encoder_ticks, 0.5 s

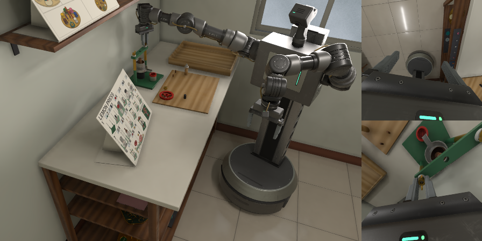R joints -52 123 -32 20 -62 89 154, 298 -858 225, 0 1 -100, 99 -15 0, 17. L joints 126 0 -128 66 -72 48 152, 607 102 234, 0 0 -100, 0 -100 0, 110. Torso joints 626. Base. Camera 1576 372 1001, -64 -46 -62, -61 79 5
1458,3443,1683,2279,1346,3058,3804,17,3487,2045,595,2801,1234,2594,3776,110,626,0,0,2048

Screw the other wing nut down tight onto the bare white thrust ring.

1440,3441,1680,2262,1350,3072,3993,46,3487,2046,595,2802,1234,2594,3776,110,626,0,0,2048
